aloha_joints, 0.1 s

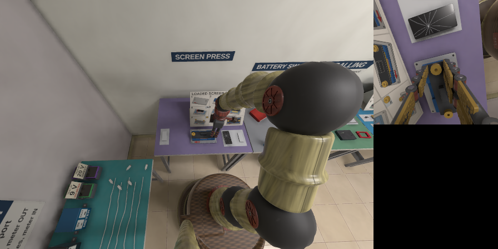R joints 3 -4 34 114 0 36 -79, 437 -21 764, -1 0 -100, -97 25 1, 33. Torso joints 30. Camera 44 186 1507, 53 -4 -85, -8 -100 0
[0.056, -0.064, 0.594, 1.997, 0.008, 0.621, -1.384, 0.25, 0.030]

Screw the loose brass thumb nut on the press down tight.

[0.052, -0.069, 0.597, 2.001, 0.002, 0.611, -1.882, 0.14, 0.030]
